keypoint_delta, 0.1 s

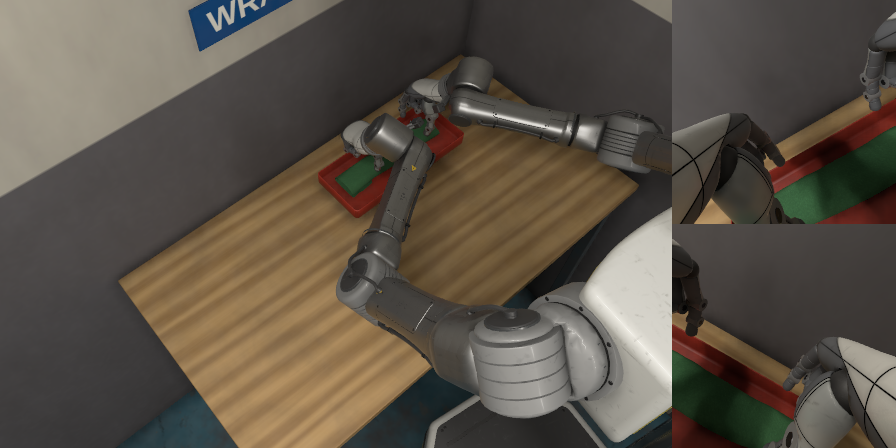R 161 1188 1037, -11 99 -8, -64 -1 77, 42, tips 12 11 134, 16 91 136, 7 47 80, -11 43 71. L 43 1189 938, 11 99 9, 64 0 -77, 42, tips 12 -11 134, 16 -91 135, 7 -47 80, -11 -43 71. Base. Camera 1269, -2 85 53, 100 3 0

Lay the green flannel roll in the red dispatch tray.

R523458483504500496498500503t500500500i500500500m500500500r500500500 L512458474497500503503501496t500500500i500500500m500500500r500500500 B500500500
